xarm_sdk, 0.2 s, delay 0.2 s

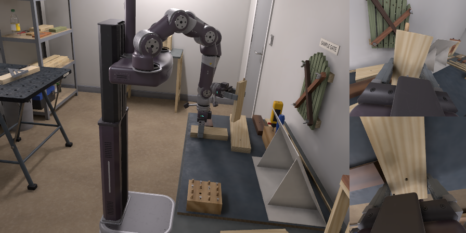R 328 -40 871, 0 -1 -100, -1 -100 1, 94. L 515 58 1052, 81 -59 0, -59 -81 0, 70. Base. Camera 281 -1456 1572, -6 91 -41, 99 9 6
right.set_servo_cartesian([327.8, -40.0, 871.3, 179.7, 0.2, -0.4])
right.set_gripper_position(850)
left.set_servo_cartesian([515.0, 57.6, 1052.1, -55.8, -89.8, -160.2])
left.set_gripper_position(629)
base.move(0.0, 0.0, 0.0)

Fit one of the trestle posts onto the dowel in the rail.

right.set_servo_cartesian([327.4, -40.0, 866.4, 179.7, 0.1, -0.4])
left.set_servo_cartesian([515.4, 57.7, 1052.2, -51.5, -89.8, -164.5])
left.set_gripper_position(536)
base.move(0.1, 0.1, 0.0)
